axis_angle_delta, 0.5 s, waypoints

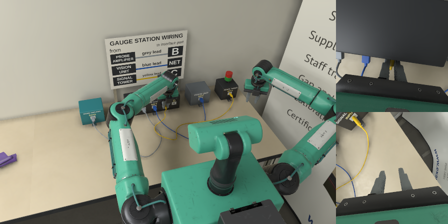R 574 -449 1016, 13 -7 -99, -48 -88 0, 32. L 754 -45 913, 20 0 -98, -1 -100 0, 11. Base. Camera -353 315 1927, 70 -24 -67, -29 -96 3

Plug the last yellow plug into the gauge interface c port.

right position: -0.1 0.0 0.0
left position: -0.2 -0.1 0.0; rotation: 0.88 0.45 -0.14 0.1; gripper: 3.4
base: 0.0 0.0 0.0
